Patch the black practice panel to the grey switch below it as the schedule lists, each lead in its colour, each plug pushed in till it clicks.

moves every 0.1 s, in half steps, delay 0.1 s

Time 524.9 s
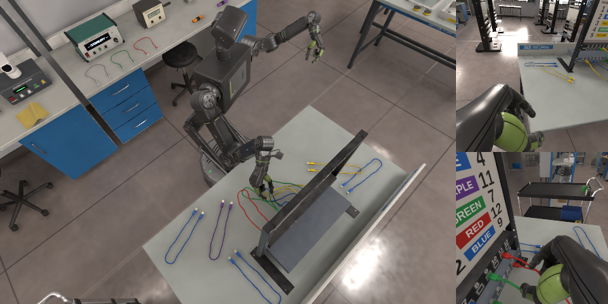C560 R529765347543577452426500433014t514527624i515568625m507543574r490540565l479539559e489791410 L604759546457577452426500567014t515474624i515433625m506456574r490460566l479461560e552772599

R498498500
hold
hold
hold
Rt501498500i500502501
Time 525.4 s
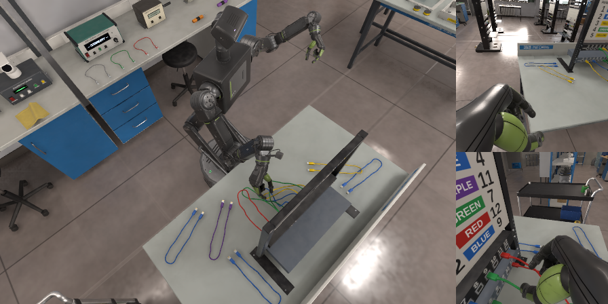C560 R529764347543577452426500433014t514527624i515568625m507543574r490540566l479539559e489791410 L604759546457577452426500567014t515474624i515433625m506456574r490460566l479461560e552772599

Rt500490501i499511502
Rt500477502i499523502
Rt500468499i500532498
Rt501471497i501526496
Ri501516497
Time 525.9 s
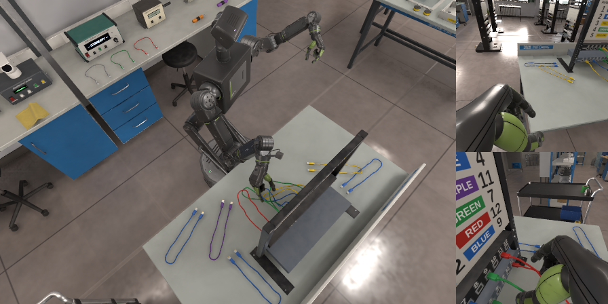C560 R529764347543577452426500433053t515501626i514595626m507544574r490540566l479539559e489791410 L604759546457577452426500567014t515474624i515433625m506456574r490460566l479461560e552772599

Rt500491498
hold
hold
hold
R495500505500496500500t500514502i500485502
